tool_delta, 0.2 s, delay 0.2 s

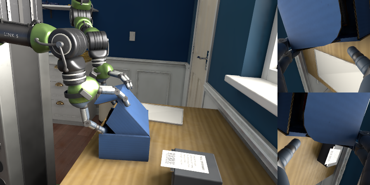R -65 231 566, 67 68 30, 60 -74 31, 90, tips 0 -54 146, 12 55 147, -12 52 147. L -61 231 799, 67 68 -31, -59 74 32, 91, tips 0 54 145, 12 -56 146, -12 -53 147. Base. Camera 378, 2 27 96, 100 -6 0

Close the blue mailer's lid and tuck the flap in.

R500499500501500501499t500500500i500497500m500500500 L500499497499500500494t500496500i500504500m500504500 B500500500
